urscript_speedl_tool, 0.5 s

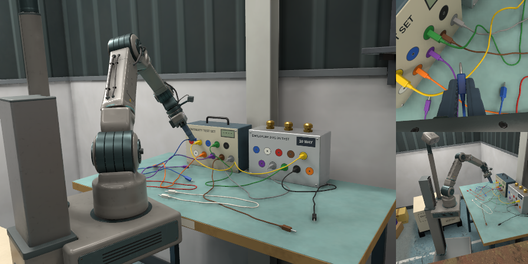R -38 285 1442, 50 87 -1, -1 0 -100, 11. Base. Camera 450, -1 18 98, 100 4 0

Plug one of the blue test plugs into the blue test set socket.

speedl(in_tool([0.027, -0.038, 0.009, 0.57, 0.00, -0.96]), a=5)
rq_move(255)
set_base([0.000, 0.000, 0.000])
